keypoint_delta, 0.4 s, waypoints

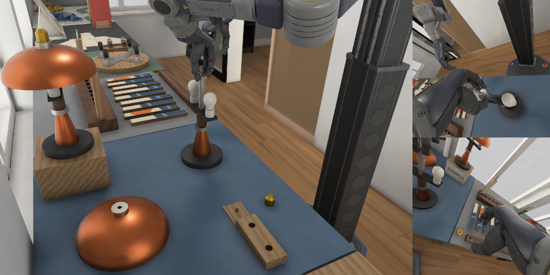R 29 316 1119, 0 100 0, -97 0 -25, 55, tips 15 12 124, 24 81 125, 6 82 125, -10 40 66, -22 40 59. L -11 299 841, 0 100 0, -50 0 -87, 22, tips 15 -28 123, 24 -66 125, 5 -66 125, -10 -43 56, -22 -41 51. Base. Camera 1348, 0 51 86, 100 0 0

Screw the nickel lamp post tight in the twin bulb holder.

R500500500495500499504500501t500500500i500500500m500500500r500500500l501500500 L499501501483499506519499492t500504500i500496500m500496500r500500501l501500500 B500500500
